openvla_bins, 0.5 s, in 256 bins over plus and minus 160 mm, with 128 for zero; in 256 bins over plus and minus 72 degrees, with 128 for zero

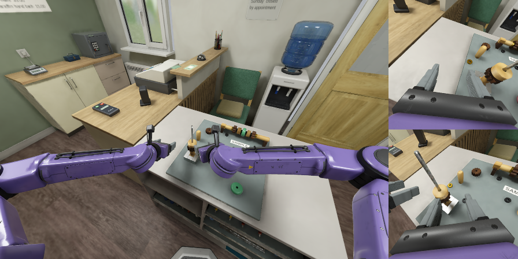R 40 76 584, -25 -8 96, 95 -22 23, 56. L -133 67 629, 20 -12 97, 97 16 -18, 67. Base. Camera 606, 0 -73 -68

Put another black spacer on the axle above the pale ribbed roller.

168 106 178 131 154 152 68 128 128 128 128 128 128 181 128 128 128
